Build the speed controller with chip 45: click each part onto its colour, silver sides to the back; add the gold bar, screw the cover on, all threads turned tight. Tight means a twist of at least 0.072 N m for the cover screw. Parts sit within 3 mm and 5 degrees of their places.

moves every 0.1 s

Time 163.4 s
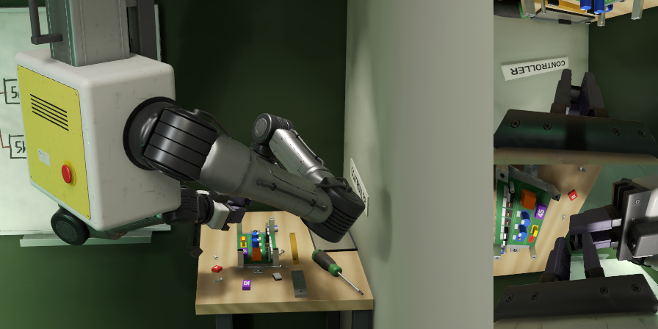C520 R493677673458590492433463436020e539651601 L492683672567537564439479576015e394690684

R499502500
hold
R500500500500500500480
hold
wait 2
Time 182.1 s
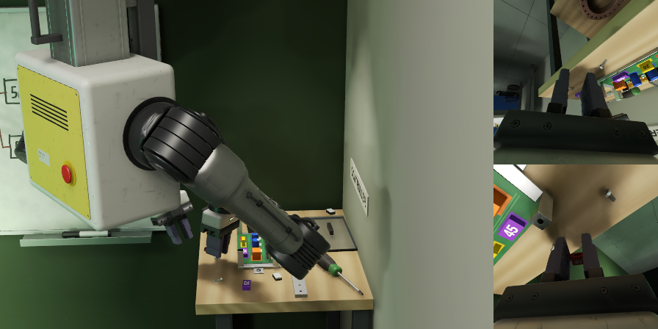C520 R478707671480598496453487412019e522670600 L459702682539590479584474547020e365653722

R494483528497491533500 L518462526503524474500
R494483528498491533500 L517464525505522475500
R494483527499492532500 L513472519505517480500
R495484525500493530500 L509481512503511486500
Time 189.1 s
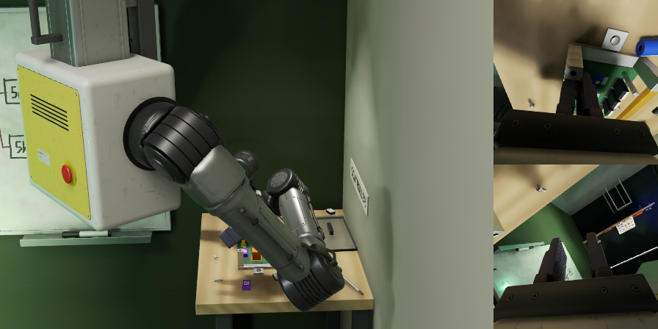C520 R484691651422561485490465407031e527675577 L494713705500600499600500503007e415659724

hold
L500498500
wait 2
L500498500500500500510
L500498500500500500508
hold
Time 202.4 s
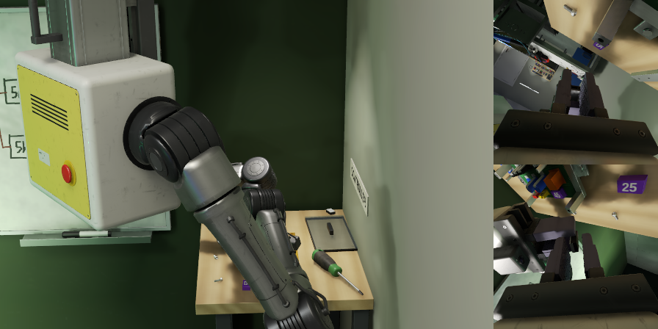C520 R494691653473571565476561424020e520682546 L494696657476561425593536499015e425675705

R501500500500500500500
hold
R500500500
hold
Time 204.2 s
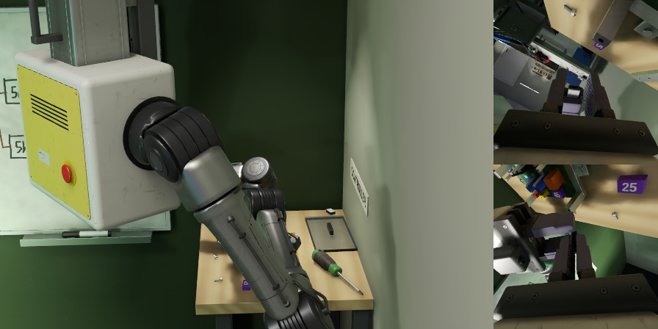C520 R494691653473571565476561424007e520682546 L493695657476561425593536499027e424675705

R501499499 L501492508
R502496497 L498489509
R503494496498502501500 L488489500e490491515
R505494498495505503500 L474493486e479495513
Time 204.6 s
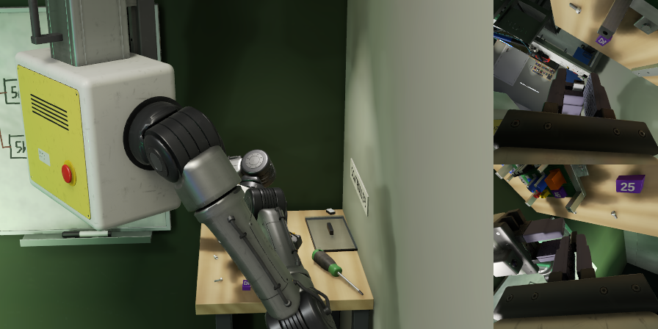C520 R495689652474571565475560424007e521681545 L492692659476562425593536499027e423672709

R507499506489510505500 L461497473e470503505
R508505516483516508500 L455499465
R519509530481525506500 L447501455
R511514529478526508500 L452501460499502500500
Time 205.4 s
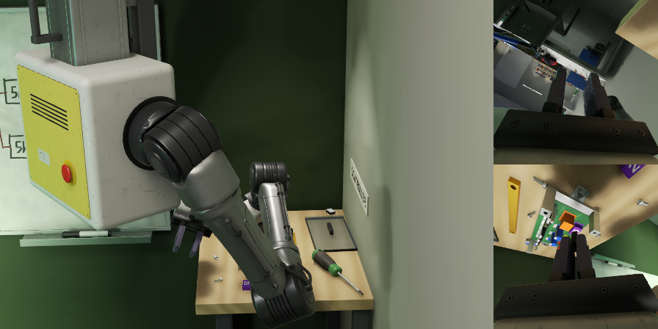C520 R503696669486593533422511438007e514684577 L462691637476562425593536499027e401677708

R511512527481530501500
R511511527482530499500
R510512526483529497500
R509512523485527497500
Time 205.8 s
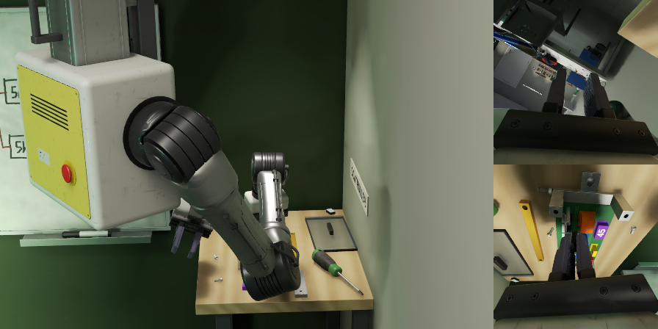C520 R507701680496599511403499475007e508680596 L462691637475561425593536499027e401677708

R507513518488521497500
R505515511493513498500
R503515505497506498500
R501512501
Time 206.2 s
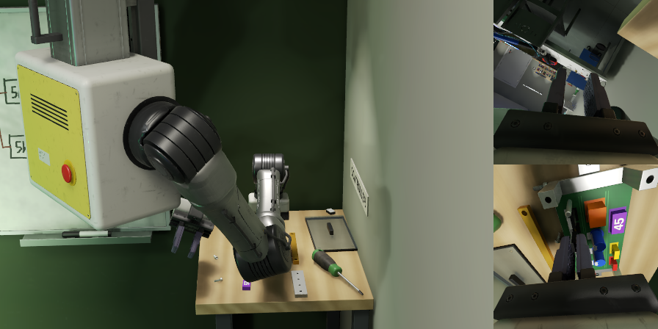C520 R510707685500600499400500497007e505676605 L462691637475561425593536499027e401677708

R500507500
hold
hold
hold
R499501500
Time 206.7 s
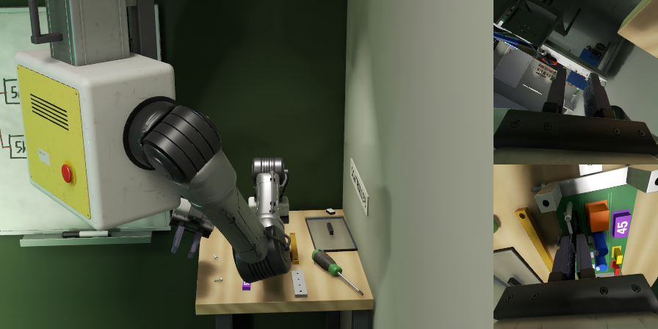C520 R510709685500600500400500497007e505676605 L462691637476561425593536499027e401677708

R499502500
R500504500500500501500
R500506500
R500509501
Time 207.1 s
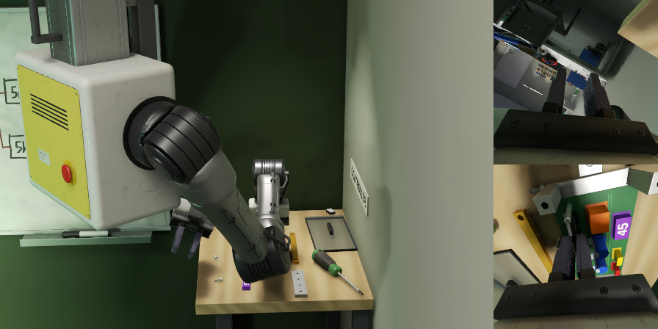C520 R510710685499600499400499497007e504677605 L462691637476561425593536499027e401677708

R499511501
R499514501
R499516500
R500514500
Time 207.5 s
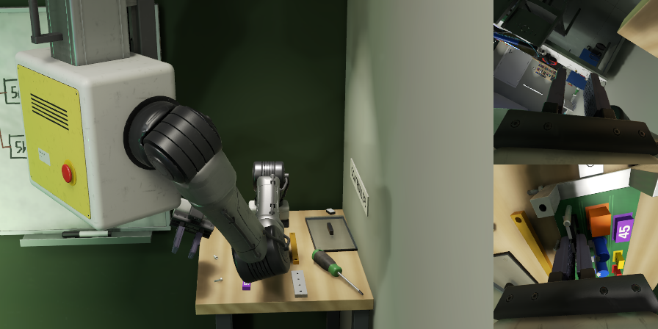C520 R510712685499600499400499497007e504676605 L462691637476561425593536499027e401677708

R500515500
R500511500
R500507500
R500503500
R500500501
R500499501
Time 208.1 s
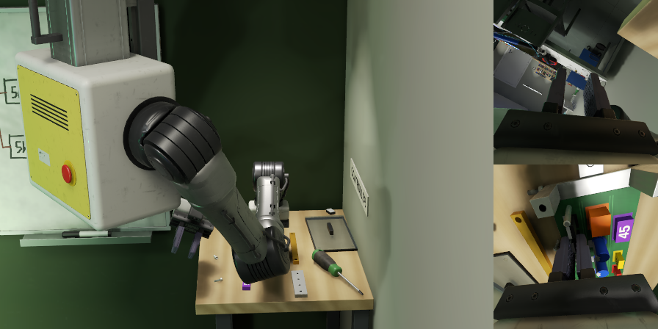C520 R510712685499600499400499497007e504677605 L462691637476561425593536499027e401677708

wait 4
R500498501
hold
hold
R500498501500500500510
R500498501500500500508
hold
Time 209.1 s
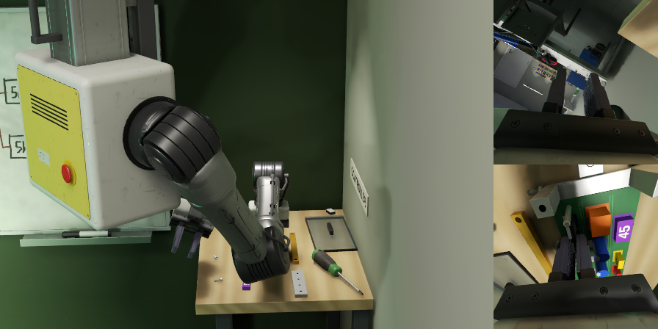C520 R510712685500600499400500497010e504677605 L462691637475561425593536499027e401677708

hold
hold
hold
R500500499
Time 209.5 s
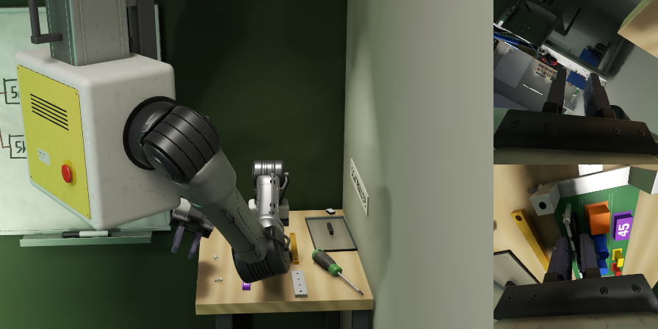C520 R510711685499600499400499497015e504677605 L462691637475561425593536499027e401677708

R500497499
R500491499501500500500
R501484499502500500500
R503478498506500500500 L502498503501499501503
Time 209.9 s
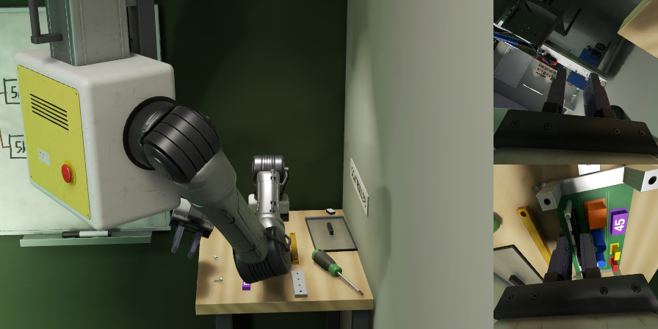C520 R510706685499600502400500497015e505677604 L462691637475561425593536499027e401677708

R506475495513500501500 L506494509504497503500
R510475492521500501500 L513489519508493507500
R513475489528500502500 L520483529512489510500
R515475488532500502500 L525481538515486512500
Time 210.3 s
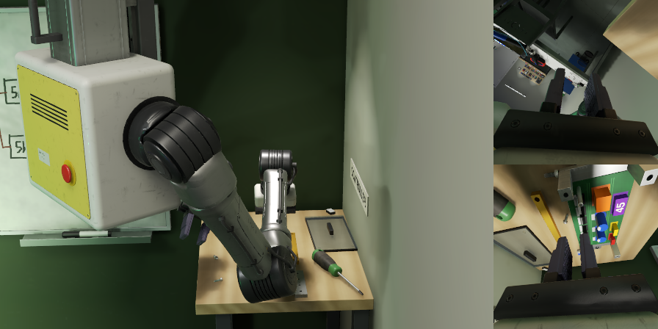C520 R514696681498594533400499497015e507682593 L468685646477569431588544515030e406673712

R515474487532501502500 L527481542517483513500
R512478489527501501500 L528485543517482513500
R509484492520500501500 L528489543517481513500e523475520
R505491496512500501500 L528493543517481512500e521471522
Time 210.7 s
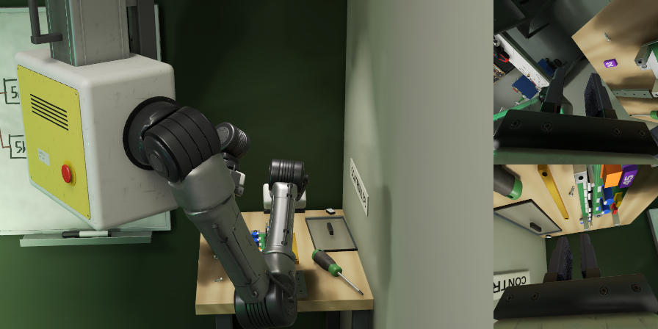C520 R518687677498577563400500497015e506687576 L480680663480580444571551548030e415664720

R503496499506500500500 L528497544517480510500
L529502544517480509500e517474516
L528506543517479509500e517474515
L528509544516478508500e515479510
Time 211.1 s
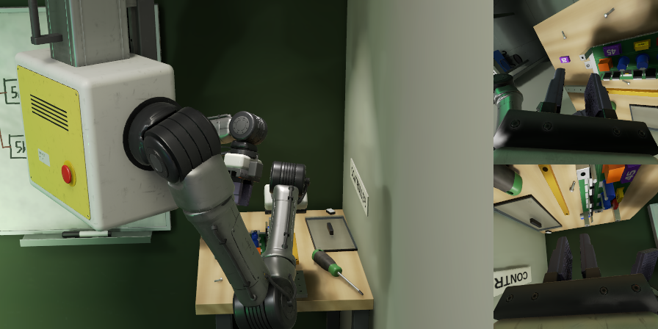C520 R519687677498575566400500497015e506688574 L492681681483590459546543578030e423653727

L528513544516478506500
L528518543516478505500
L529523543516477504500
L529527543516477503500
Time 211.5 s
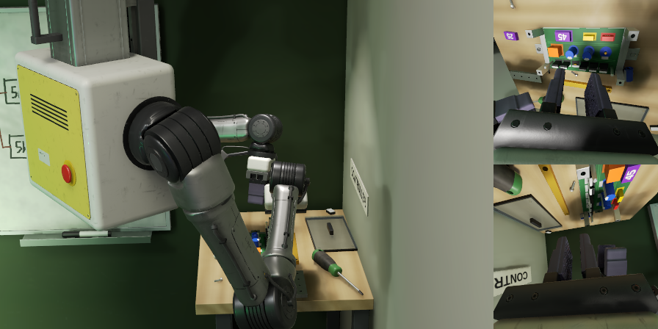C520 R519687677498575566400500497015e506688574 L505688699488596476514526596030e429649727

L529531544515477502500
L528534542515477501500
L527537541514477499500
L523533534512481499500
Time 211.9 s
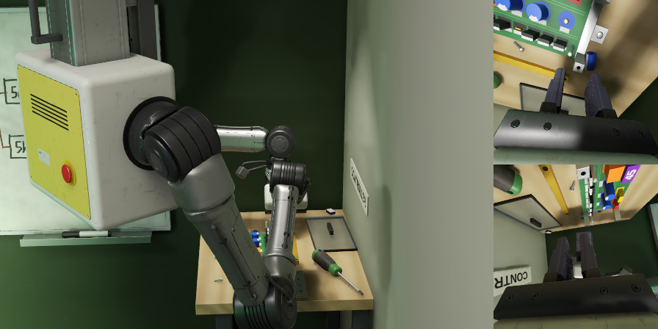C520 R519687677498575566400500497015e506688574 L516702717492599492482506598030e437649723

L516526524509487499500
L510516513506493499500
hold
hold
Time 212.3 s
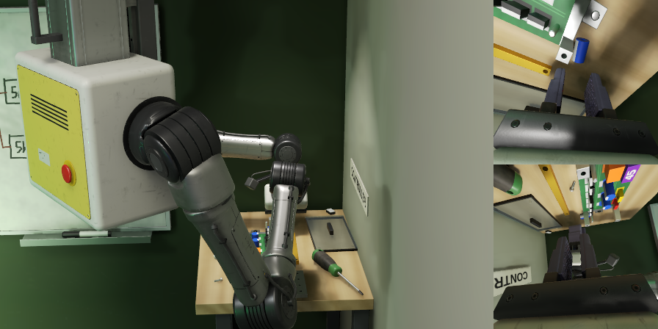C520 R519687677498575566400500497015e506688574 L520708721493600498472500596030e442650720

L499500500500500499500
hold
hold
L500505499
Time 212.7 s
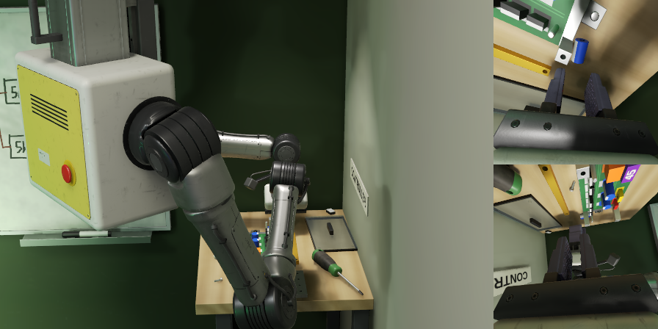C520 R519687677498575566400500497015e506688574 L520708722494600498472500596030e441651720

L500510500
L500515500
L499517500500500501500
L499516499
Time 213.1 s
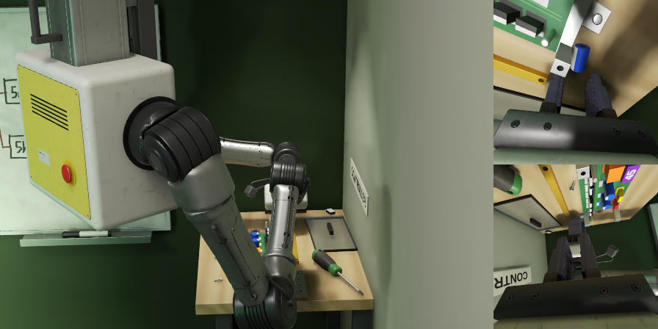C520 R519687677498575566400500497015e506688574 L519714722493600498472500596030e442652718

L499513499
L499509500
L499506501
hold
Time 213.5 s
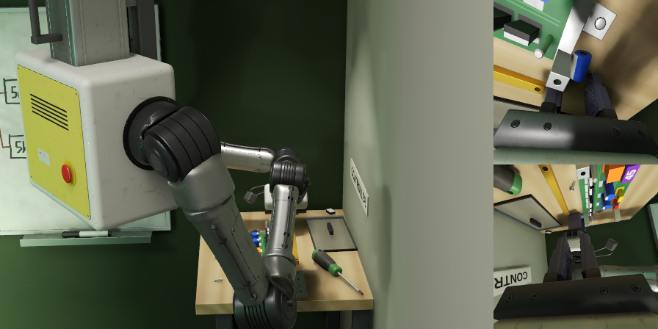C520 R519687677498575566400500497015e506688574 L519717722493600498472500596030e443654717

hold
L500500500500500500481
L500500500
hold
hold
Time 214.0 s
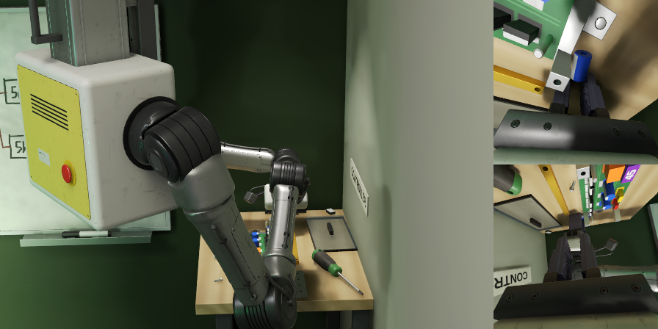C520 R519687677498575566400500497015e506688574 L519717722493600498472500596017e443654717

hold
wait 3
L500498500
L499497502
L496496508
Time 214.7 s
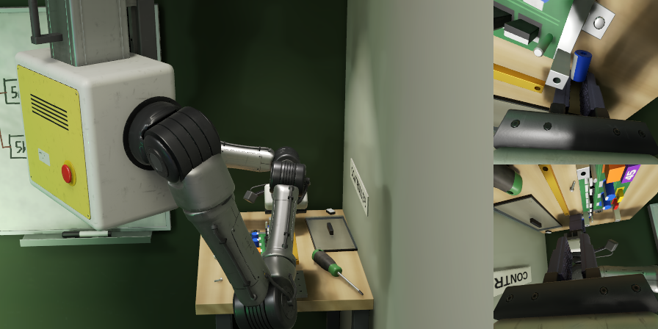C520 R519687677498575566400500497015e506688574 L519717722493600498472500596017e442654717

L493497513
L492499514
L493502512
L495504507
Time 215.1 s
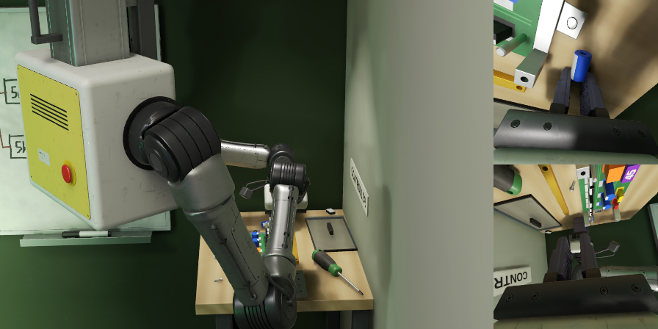C520 R519687677498575566400500497015e506688574 L516717728493600498472500596017e440653719

L498504502
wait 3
L500500500500500500513
hold
hold
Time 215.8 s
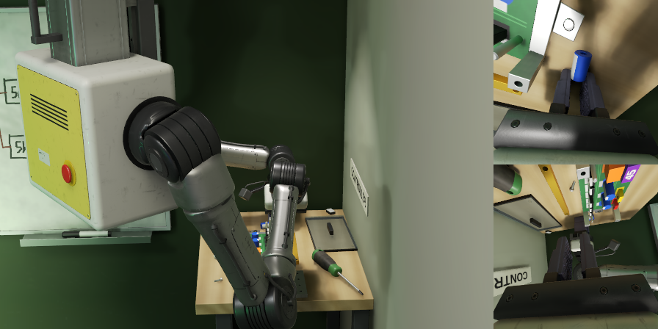C520 R519687677498575566400500497015e506688574 L516717728493600498472500596017e440653719

hold
hold
hold
hold
L500497500
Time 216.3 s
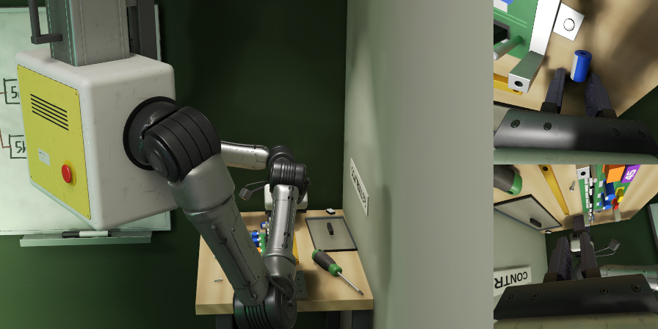C520 R519687677498575566400500497015e506688574 L516717728493600498472500596030e440653719

L500493500500501500500
L501490501499506499500
L501489501499512499500
L500491500499521499500
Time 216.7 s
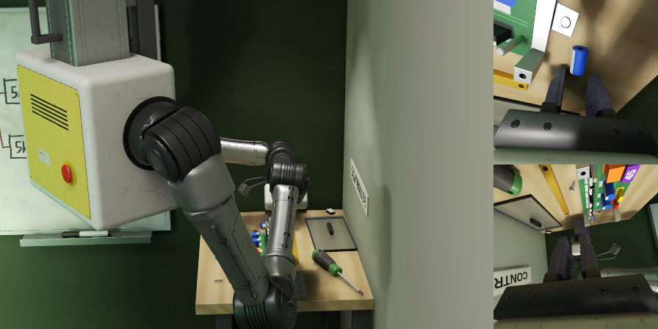C520 R519687677498575566400500497015e506688574 L516714728494600498481501598030e439652720

L500494500499528499504
L499497500498532499500
L499498500498534499500
L499498500498534499500
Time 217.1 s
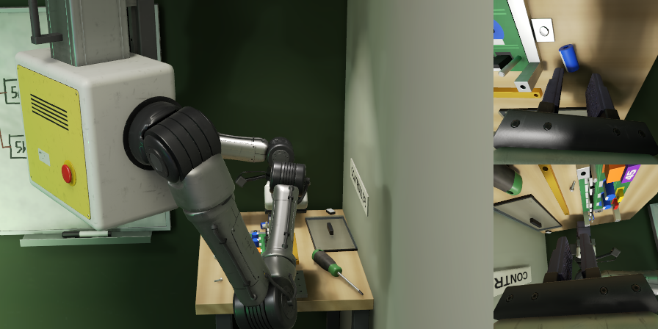C520 R519687677498575566400500497015e506688574 L516712728494600498524503597034e438650722

L500498499499534498500
L500498499499535498500
L499498500498535499500
L499498501498534499500
